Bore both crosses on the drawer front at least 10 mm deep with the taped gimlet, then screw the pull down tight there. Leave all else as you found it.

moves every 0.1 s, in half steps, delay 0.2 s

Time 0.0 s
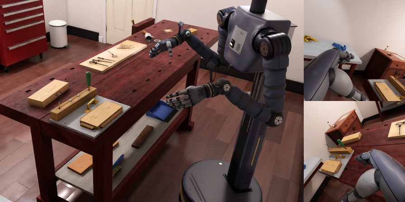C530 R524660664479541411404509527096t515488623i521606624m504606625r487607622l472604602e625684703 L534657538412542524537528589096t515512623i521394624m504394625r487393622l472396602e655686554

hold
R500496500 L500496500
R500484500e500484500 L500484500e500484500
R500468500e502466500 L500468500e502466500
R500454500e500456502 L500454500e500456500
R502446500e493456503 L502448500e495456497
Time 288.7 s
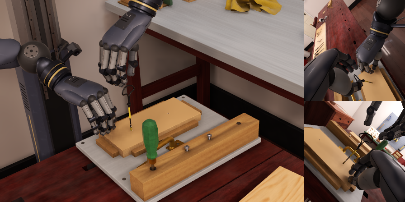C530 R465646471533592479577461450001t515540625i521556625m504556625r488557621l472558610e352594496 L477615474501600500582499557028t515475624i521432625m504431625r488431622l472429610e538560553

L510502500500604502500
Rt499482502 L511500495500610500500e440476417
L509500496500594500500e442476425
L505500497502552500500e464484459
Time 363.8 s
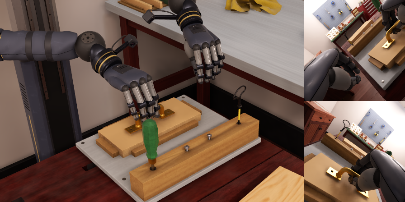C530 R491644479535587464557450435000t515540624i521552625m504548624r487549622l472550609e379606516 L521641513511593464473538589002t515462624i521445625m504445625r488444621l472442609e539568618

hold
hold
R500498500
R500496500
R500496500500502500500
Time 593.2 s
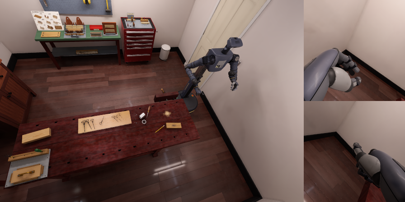C558 R719854502515597479555474421000t554600578i523547556m505545553r488542547l471544550e685823607 L810793496459550424412500547010t514466625i521441625m504440625r488440622l472437610e864820572

B554501508
B557502507
B561502507
B564502504
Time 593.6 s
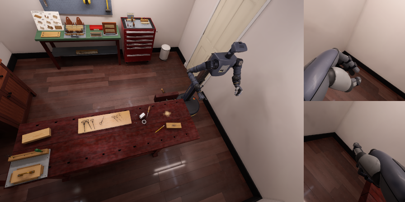C558 R726854480515597479556474421000t554600578i523547556m505545553r488542547l471544550e691823585 L817793474460550423411500547010t514466625i521441625m504440625r488440622l472437610e870820552

B566502503
B568502502
B571502500
B572502499
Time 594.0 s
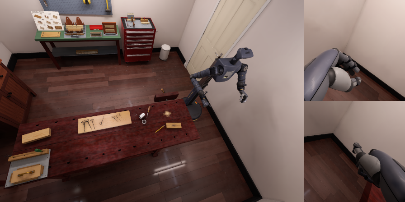C558 R734854453516597479557474422000t554600578i523547556m505545553r488542547l471544550e698823558 L826793449461550423411500545010t514466625i521441625m504440625r488440622l472437610e878820527

B573501498
B574501497
B575501497
B576501498
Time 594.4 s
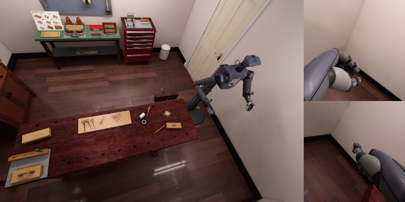C558 R744854423516597479557474422000t554600578i523547556m505545553r488542547l471544550e707823528 L836793419461550423411500545010t514466625i521441625m504440625r488440622l472437610e887820498

B576501498
B575501498
B574501498
B573500498
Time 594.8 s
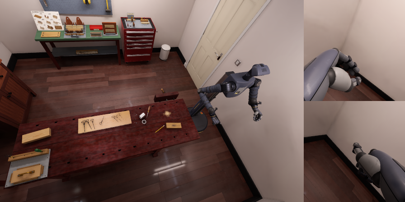C558 R753854392516597479557474422000t554600578i523547556m505545553r488542547l471544550e717823496 L845793388461550423411500545010t514466625i521441625m504440625r488440622l472437610e896820466

B572500498
B570500500
B568501500
B566500500
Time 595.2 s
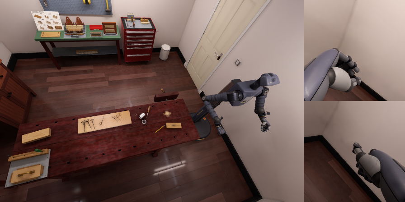C558 R762854361516597479557474422000t554600578i523547556m505545553r488542547l471544550e726823466 L854793357461550423411500545010t514466625i521441625m504440625r488440622l472437610e905820435

B563500499
B560500499
B557500500
B553500499
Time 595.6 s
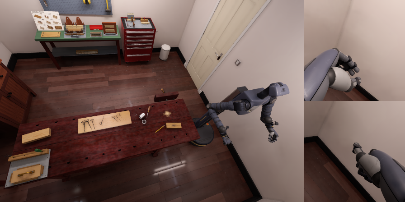C558 R771854334516597480557474422000t554600578i523547556m505545553r488542547l471544550e734823438 L863793329461550423411500545010t514466625i521441625m504440625r488440622l472437610e913820408

B549500500
B546500500
B542500500
B538500499
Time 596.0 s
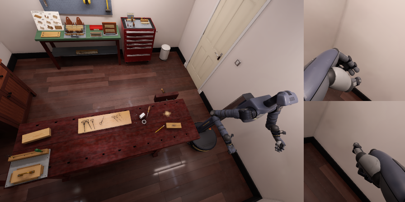C558 R778854311516597480557474422000t554600578i523547556m505545553r488542547l471544550e741823416 L869794307461550423411500545010t514466625i521441625m504440625r488440622l472437610e920820386

B533500500
B528500500
B523500500
B519500500
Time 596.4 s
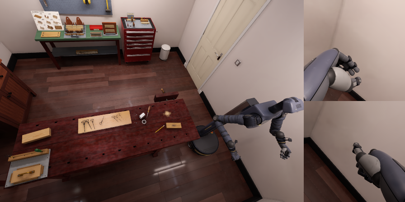C558 R782854295516597480557474422000t554600578i523547556m505545553r488542547l471544550e746823400 L874794291461550423411500545010t514466625i521441625m504440625r488440622l472437610e925820370

B514500500
B508500501
B503500501
hold
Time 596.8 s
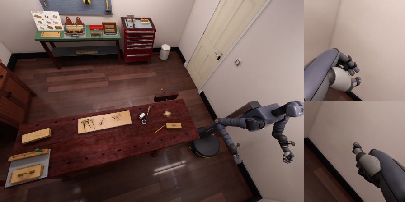C558 R785854287516597480557474422000t554600578i523547556m505545553r488542547l471544550e748823392 L876793283461550423411500545010t514466625i521441625m504440625r488440622l472437610e927820361

hold
hold
hold
hold
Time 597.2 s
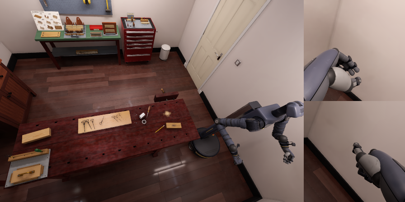C558 R785854287516597479557474422000t554600578i523547556m505545553r488542547l471544550e748823391 L876793283461550423411500545010t514466625i521441625m504440625r488440622l472437610e928820360

hold
hold
hold
B501500499
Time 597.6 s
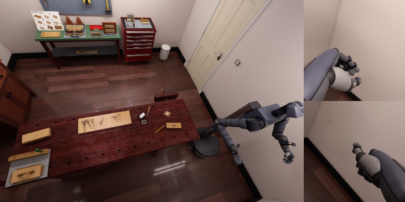C558 R785854286516597479557474422000t554600578i523547556m505545553r488542547l471544550e748823391 L877793282461550423411500545010t514466625i521441625m504440625r488440622l472437610e928820361

B504500495
B509500488
B515500480
B520499472
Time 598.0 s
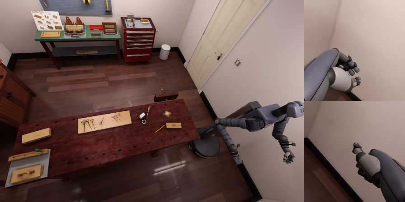C558 R785854286516597479557474422000t554600578i523547556m505545553r488542547l471544550e749823391 L876793282461550423411500545010t514466625i521441625m504440625r488440622l472437610e928820360

R499502496 L498502494 B525499466
B530499461
B534499456
B539498449
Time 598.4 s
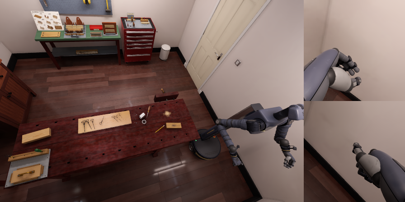C558 R779854282514597478551474418000t554600578i523547556m505545553r488542547l471544550e751823389 L870793271455550426414500552010t514466625i521441625m504440625r488440622l472437610e927820345

R497500499 B543498444
B547497440
B550497435
B554496431
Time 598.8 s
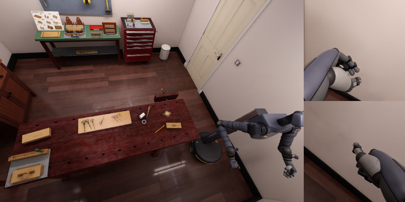C558 R767854275511597476539474411000t554600578i523547556m505545553r488542547l471544550e755823384 L856793250445550433423500564010t514466625i521441625m504440625r488440622l472437610e923820315

B557496428
B559496425
L496500498 B561495423
B563495419
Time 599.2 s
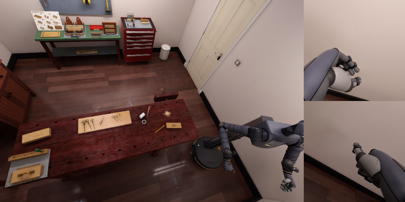C558 R748854268505597475519474405000t554600578i523547556m505545553r488542547l471544550e759823378 L830793225432550446438500578010t514466625i521441625m504440625r488440622l472437610e909820275

R498502501 L496500501 B565495418
B566494418
B566494416
B566494417
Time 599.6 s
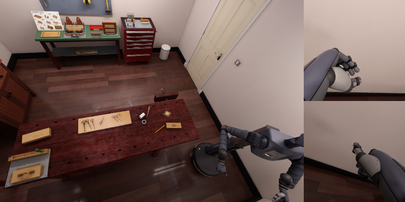C558 R726854264499597474496474403000t554600578i523547556m505545553r488542547l471544550e762823368 L795793203421550464459500591010t514466625i521441625m504440625r488440622l472437610e883820232

B566494418
B565494419
B564495421
B563495423
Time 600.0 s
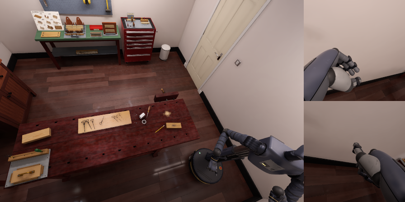C558 R701854267493597475471474408000t554600578i523547556m505545553r488542547l471544550e764823358 L752793190415550486483500599010t514466625i521441625m504440625r488440622l472437610e845820196

B561495423
B558495425
B555495430
B553496435
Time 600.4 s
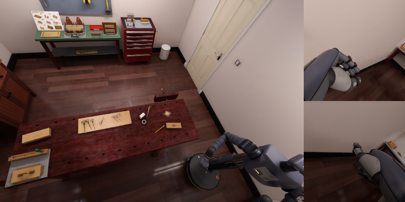C558 R679854275487597478450474417000t554600578i523547556m505545553r488542547l471544550e762823348 L710793188414550507508500600010t514466625i521441625m504440625r488440622l472437610e801820171

B550496440
B546497444
B541497449
B537497456
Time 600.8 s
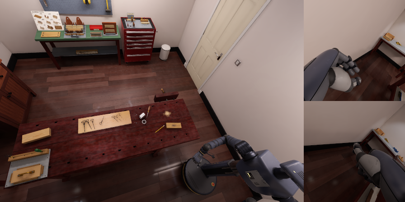C558 R662854286483597481434474430000t554600578i523547556m505545553r488542547l471544550e759823340 L674793195417550525528500596010t514466625i521441625m504440625r488440622l472437610e760820159

L506498501 B533498462
R503498501 B528498469
B523498475
B518499481
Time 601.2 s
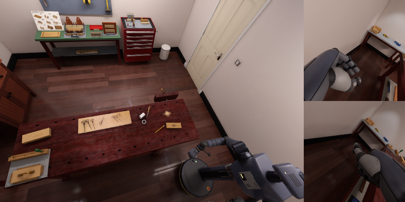C558 R652854296480597484424474441000t554600578i523547556m505545553r488542547l471544550e756823335 L650793204422550537543500590010t514466625i521441625m504440625r488440622l472437610e729820155

B513499488
R502498499 L504498499 B508499493
B504499497
B502499499
